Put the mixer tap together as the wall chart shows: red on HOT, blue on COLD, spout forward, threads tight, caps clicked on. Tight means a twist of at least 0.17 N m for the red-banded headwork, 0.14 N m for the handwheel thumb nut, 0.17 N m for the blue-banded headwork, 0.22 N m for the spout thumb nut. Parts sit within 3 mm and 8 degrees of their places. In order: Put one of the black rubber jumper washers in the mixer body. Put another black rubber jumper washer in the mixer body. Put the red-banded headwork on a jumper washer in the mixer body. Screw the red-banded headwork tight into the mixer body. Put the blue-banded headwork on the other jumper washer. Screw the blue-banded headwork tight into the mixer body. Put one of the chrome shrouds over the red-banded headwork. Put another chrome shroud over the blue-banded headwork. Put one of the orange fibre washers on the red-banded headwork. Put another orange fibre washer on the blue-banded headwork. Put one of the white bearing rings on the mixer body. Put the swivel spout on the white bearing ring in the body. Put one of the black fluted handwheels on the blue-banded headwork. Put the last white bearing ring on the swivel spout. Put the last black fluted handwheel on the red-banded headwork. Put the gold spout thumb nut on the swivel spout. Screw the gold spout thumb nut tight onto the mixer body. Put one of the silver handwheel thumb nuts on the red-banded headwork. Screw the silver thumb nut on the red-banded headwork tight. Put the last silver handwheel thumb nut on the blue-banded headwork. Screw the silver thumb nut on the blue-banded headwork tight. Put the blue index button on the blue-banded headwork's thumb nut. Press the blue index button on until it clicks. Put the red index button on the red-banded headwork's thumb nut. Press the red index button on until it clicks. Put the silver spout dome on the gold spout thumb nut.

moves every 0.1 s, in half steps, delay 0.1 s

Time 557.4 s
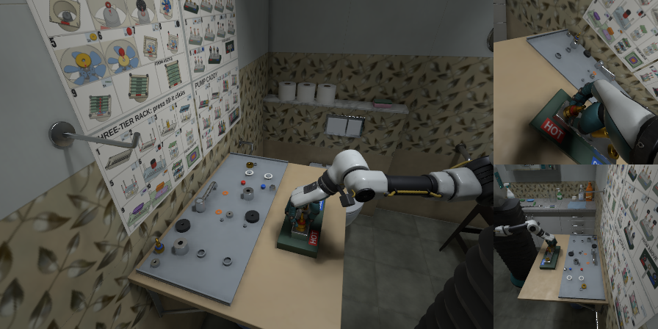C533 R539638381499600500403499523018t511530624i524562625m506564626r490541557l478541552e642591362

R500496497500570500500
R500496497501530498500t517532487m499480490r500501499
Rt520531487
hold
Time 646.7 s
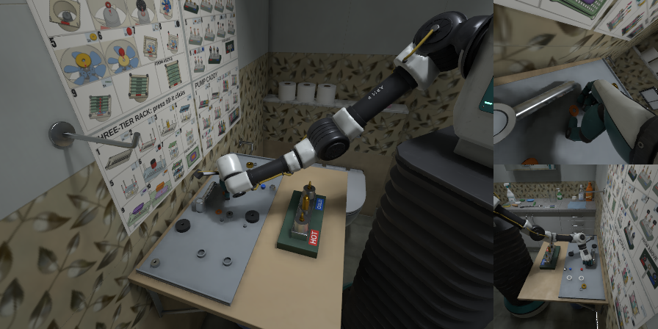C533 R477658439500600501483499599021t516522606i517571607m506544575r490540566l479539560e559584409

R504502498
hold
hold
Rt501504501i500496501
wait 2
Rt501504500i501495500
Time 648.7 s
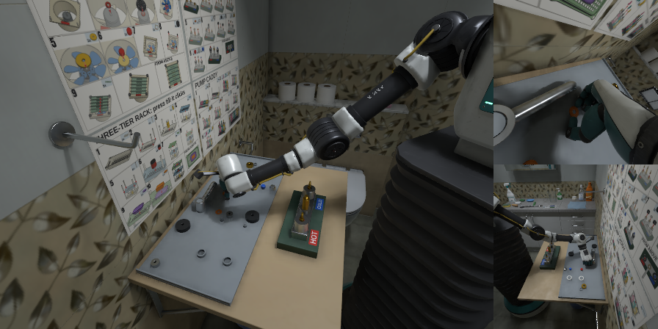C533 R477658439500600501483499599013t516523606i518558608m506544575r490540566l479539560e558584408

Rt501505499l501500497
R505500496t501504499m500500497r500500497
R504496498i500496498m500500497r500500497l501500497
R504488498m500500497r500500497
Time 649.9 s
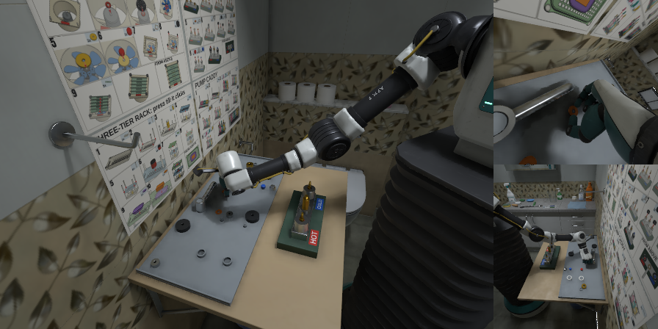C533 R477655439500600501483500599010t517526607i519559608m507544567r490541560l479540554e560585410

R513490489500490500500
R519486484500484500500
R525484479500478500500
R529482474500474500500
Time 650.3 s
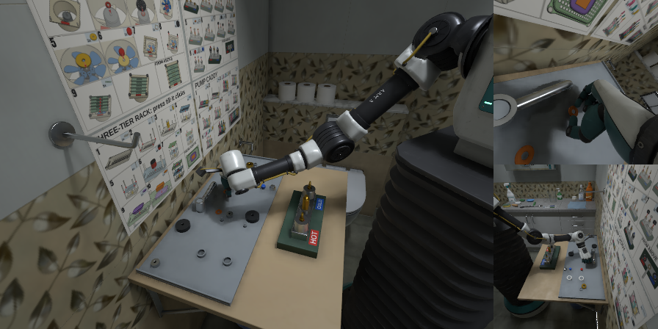C533 R479654437500600500478500597011t517525607i519558608m507544567r490542560l479541555e566589413

R536478467500468500500
R543472462500460500500
R548470454500454500500
R554468450500448500500t500502499
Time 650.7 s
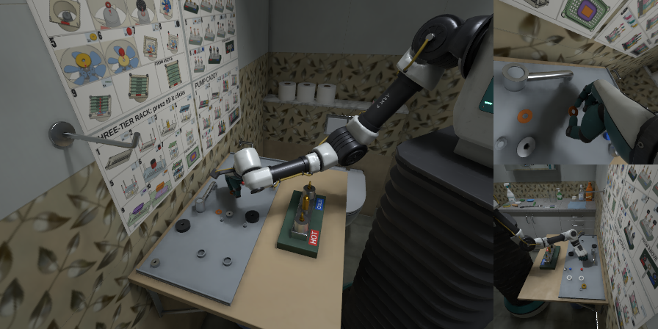C533 R486649430500600500453499588011t517525607i519558608m507544567r490542560l479541555e579596418

R561464443500440500500t500503498r500500499
R566460437500436500500t500504498i501495498m500500499l500500499
R572456428498428499500m500500498r499500498l500500498
R578454423498422499500
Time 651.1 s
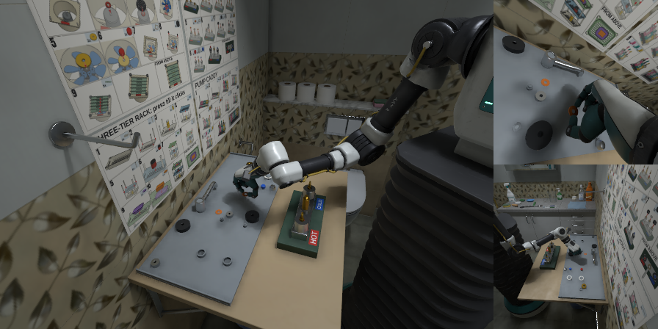C533 R499642418499600501421499561010t517526607i519559608m507544567r490542560l479541554e597601425

R584452418498416499500r500501498
R587452415498414499500m500501499r500501499
R585454413498412499500
R585456413500412500500
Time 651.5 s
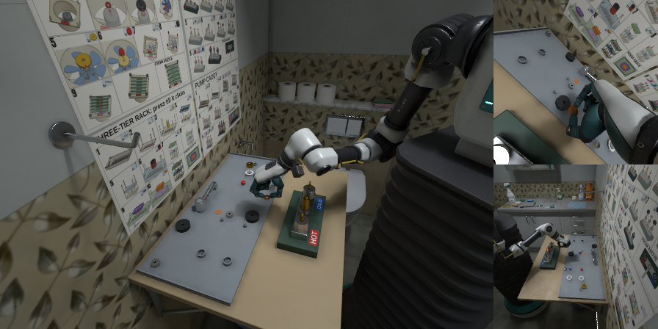C533 R517632401500600501400499505010t517527607i519559609m507544565r490542558l478541553e613601430

R581460418498418499500
R570470427500428497500
R550486445500446497500
R530504465498468499500
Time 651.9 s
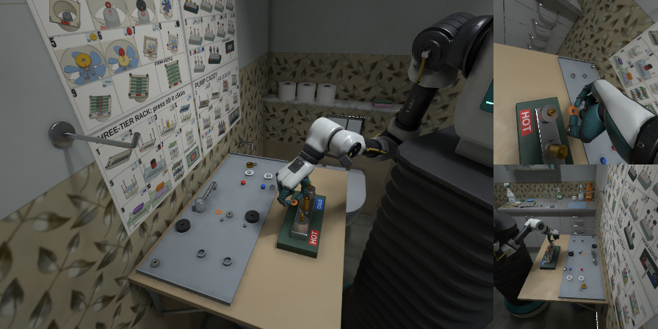C533 R534624385499600501414500448010t517527607i519559609m507545565r490542558l478541553e623602428

R513516482498484499500
R503520492
R501518496
R501512496
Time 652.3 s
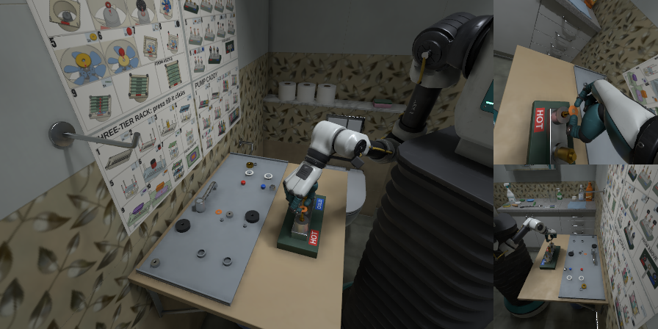C533 R538627381499600501424500436010t517527607i519559609m507545565r490542558l478541553e625602425

R500506497
hold
hold
hold
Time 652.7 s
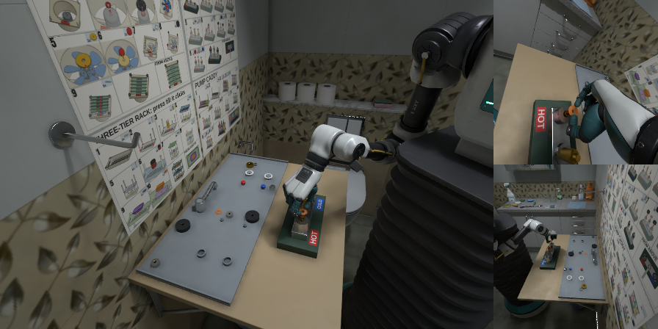C533 R538629381499600500423500436010t517527607i519559609m507545565r490542558l478541553e626602425

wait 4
R498498496
R496500495
hold
hold
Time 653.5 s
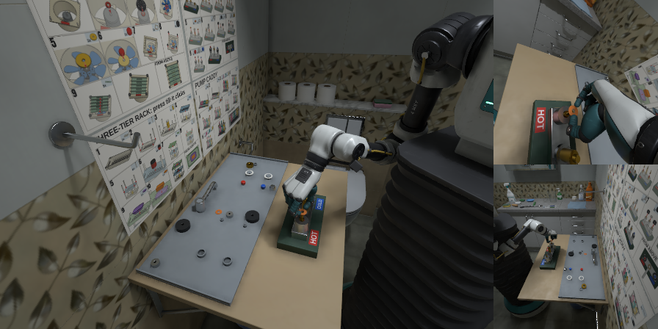C533 R537629381499600500423500436010t517527607i519559609m507545565r490542558l478541553e626602425

hold
R501496498
hold
R500500500
R500502500
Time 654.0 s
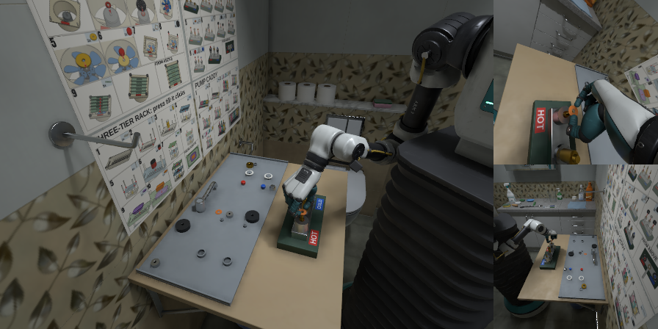C533 R537629381499600500423500436010t517527607i519559609m507545565r490542558l478541553e626602425

R501504498t499502499i500494496
R500504497
R500504497
R500504497
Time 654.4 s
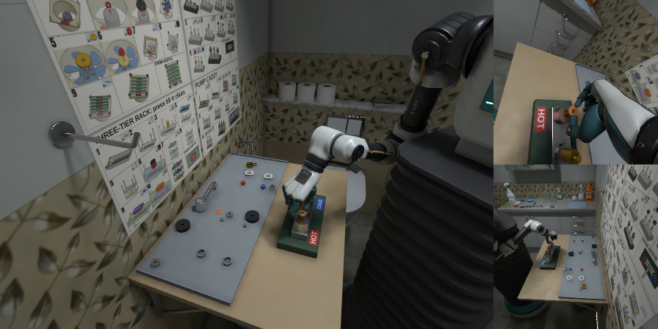C533 R537630381500600500423500436011t517526608i518559608m507545565r490542558l478541553e626602425

R500506497
R500508497
R501514498
R501518498
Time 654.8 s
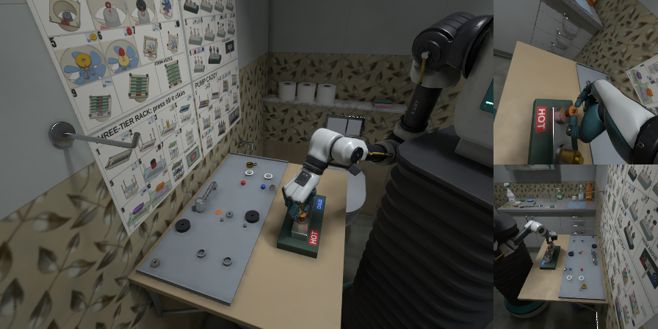C533 R537632381499600500423500436011t517526608i518559608m507545565r490542558l478541553e626602425

R500516497
R500512497
hold
hold
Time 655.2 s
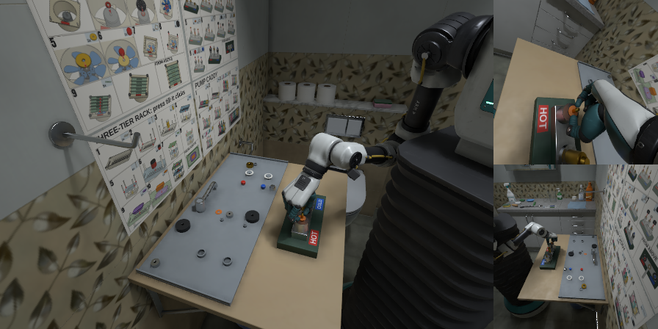C533 R537635381499600500423500436011t517526608i518559607m507545565r490542558l478541553e628602424

Ri501496498
Rt500501499i500498499
Rt500499500i500501500
Rt500496501i500503500
Rt499494501i499505500
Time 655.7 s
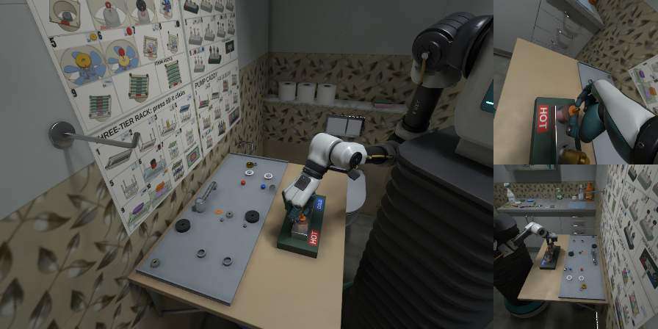C533 R537635381499600500423500436011t517526607i518559607m507545565r490542558l478541553e628602424

Rt500495500i499510500m500499504r500498503l500500502
Rt500501498m500500506r500499505
Rm500500506l501499505
R500496497m500500505r500500504
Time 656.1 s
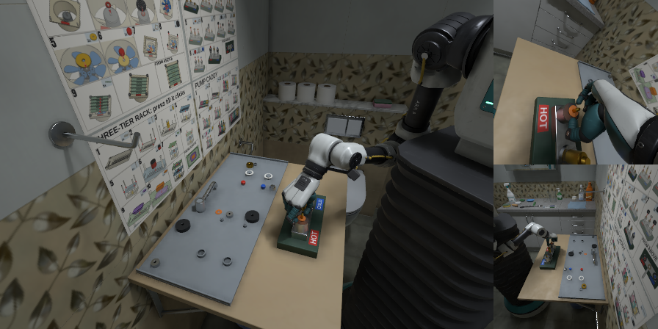C533 R537636381500600500423500436020t517521608i517568607m507544568r490541560l478541554e628602424

R500486497m500499504l500499504
R500474497r500500502l500499502
R500456497r500500502
R500446497l501500501
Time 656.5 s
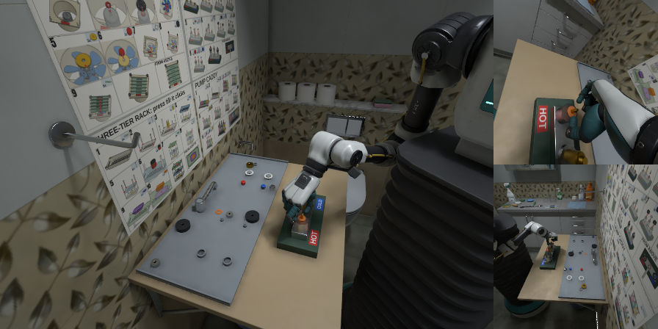C533 R537634381500600500423500436018t517524606i517570607m507544573r490541564l478539558e627602425

R500450497r500499501
R501464498
R501482498
hold
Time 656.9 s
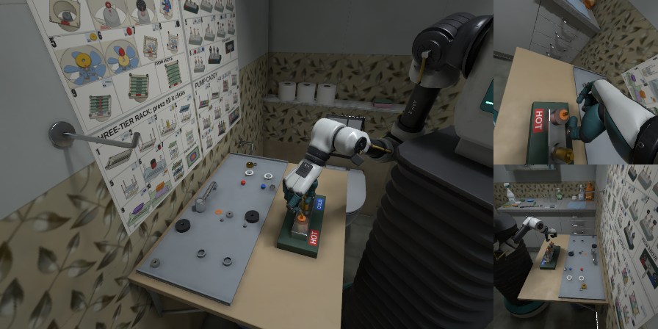C533 R538624381499600500423500436018t517524606i517570607m507543574r490540566l479539559e624602426

R500498497
hold
B501501500
B506506500
B516516500
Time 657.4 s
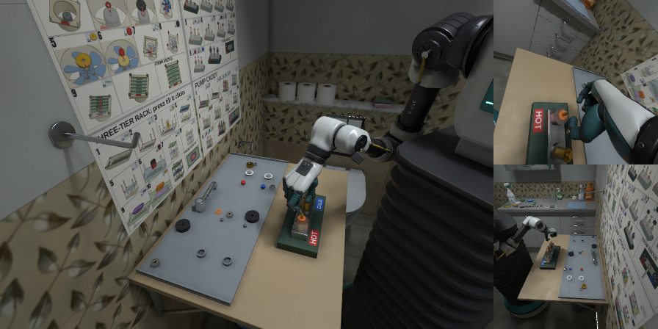C533 R538623381499600500423500436018t517524606i517570607m507543574r490540566l479539559e623602426

B526526500
R495498484501500498500 B534534500
R497498488 B539539500
B538539500
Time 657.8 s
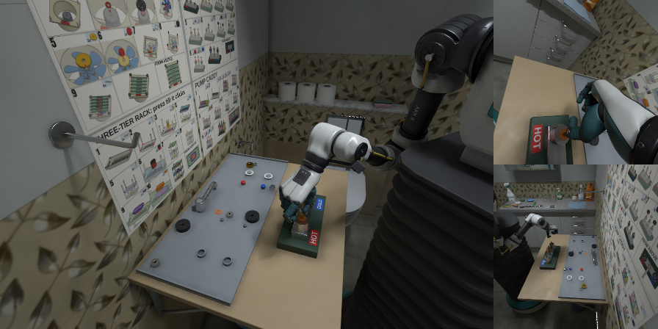C533 R534623371499600500423499436018t517524606i517570607m507543574r490540566l479539559e618603410

B533533500
B525525500
B515515500
hold
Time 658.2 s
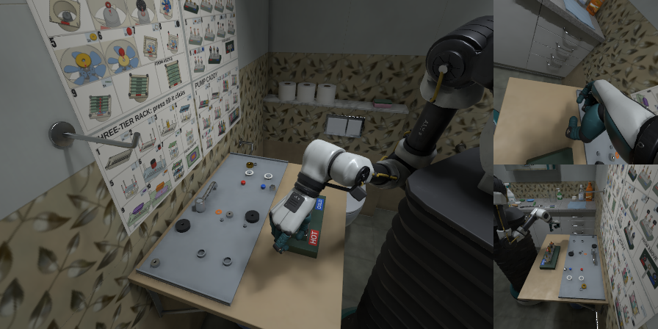C533 R525623347500600501423501436018t517524606i517570607m507543574r490540566l479539559e611602394

hold
hold
hold
hold
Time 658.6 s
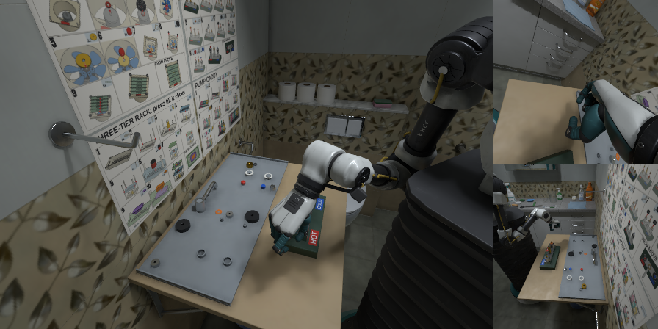C533 R526623347500600500423500436018t517524606i517570607m507543574r490540566l479539559e611602393

hold
hold
hold
hold
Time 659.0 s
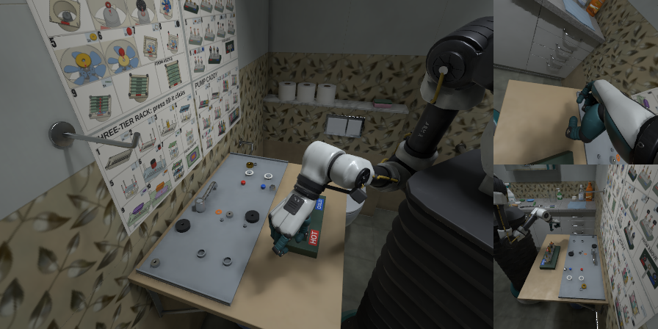C533 R525623346500600500423500436018t517524606i517570607m507543574r490540566l479539559e611602392

hold
R493500507500510500500t500498500i499502500
R483504517500522500500
R470512535500540500500
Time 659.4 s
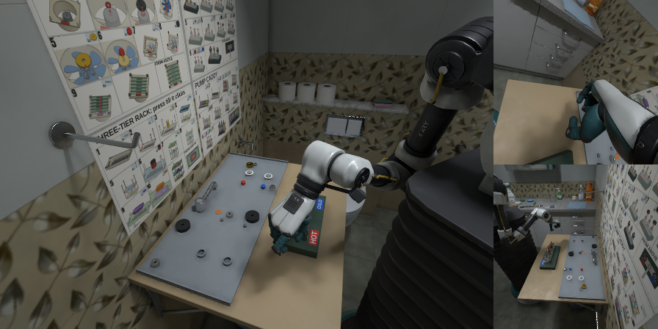C533 R525623347500600500422500438018t517523606i517570607m507543574r490540566l479539559e611602392

R456516554500558500500
R442522574502576501500
R431528586502588501500
R427530590502594501500
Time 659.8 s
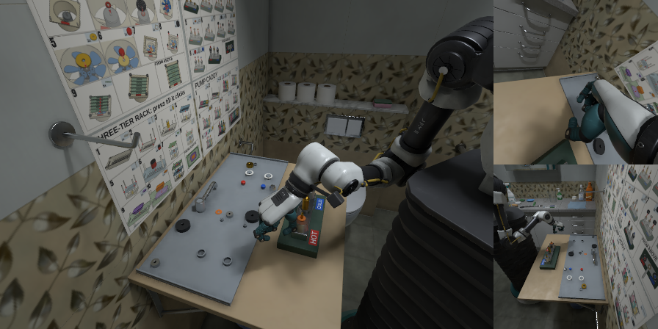C533 R516627358500600500404500473021t517522606i517572607m507543574r490540566l479539559e608601397

R424530591502598501500
R424530591502598501500
R424530591502596501500
R425532594503598500500
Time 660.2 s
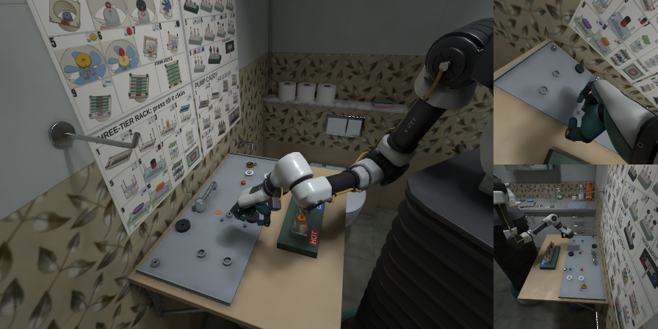C533 R500634378500600499409501541021t517522606i517572607m507543574r490540566l479539559e596601398

R426532592503598500500
R435530583502590501500
R442526574502578501500
R447526566503570500500
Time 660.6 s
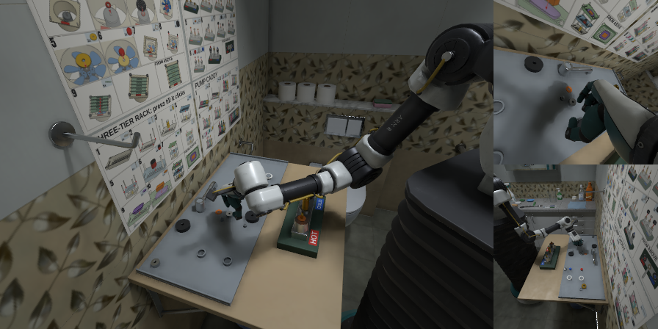C533 R485642397500600499456501590021t517522606i517572607m507543574r490540566l479539559e575598392

R456524554503560500500
R464524546502550501500
R478524531502534501500
R490524517500518500500
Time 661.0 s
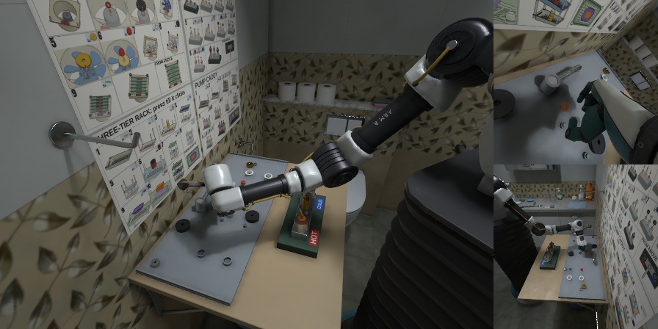C533 R475648410500600500500500600021t517522606i517572607m507543574r490540566l479539559e556590385

R499520504500508500500
R500516500
R502510497
R502506497
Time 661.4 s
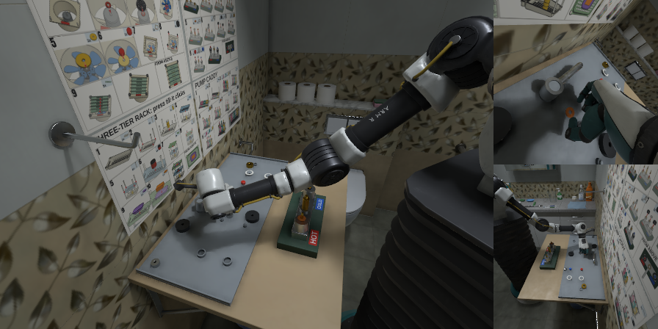C533 R473653412500600500509500600021t517522606i517572607m507543574r490540566l479539559e550586381

R503502500
hold
hold
hold
hold
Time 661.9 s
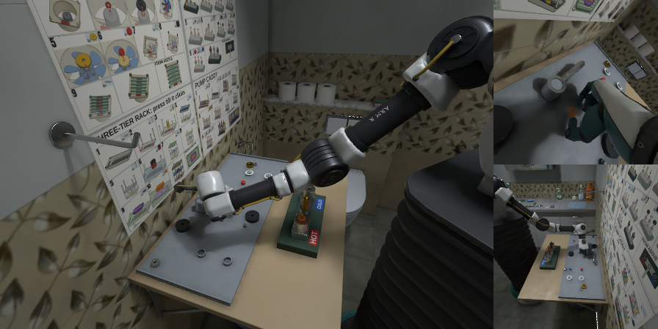C533 R473655412500600500509500600021t517522606i517572607m507543574r490540566l479539559e549586380

hold
R506494499
hold
R504494501
hold
R503496500
